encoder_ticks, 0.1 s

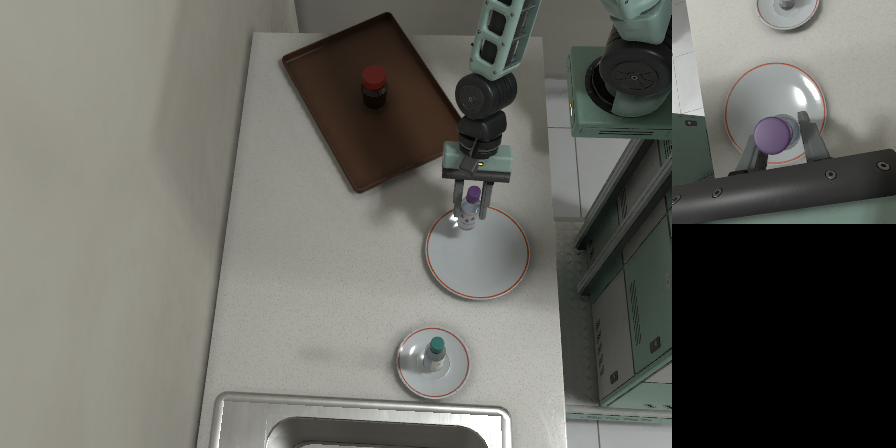R joints 19 25 50 144 67 9 52, 493 117 112, 3 52 -86, 100 -4 0, 33. Torso joints 749. Camera 626 683 1285, 8 -41 -91, -100 -6 -6
2268,2334,2615,3688,2808,2151,2641,33,749

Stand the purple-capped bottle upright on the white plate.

2219,2369,2637,3681,2816,2112,2637,29,749
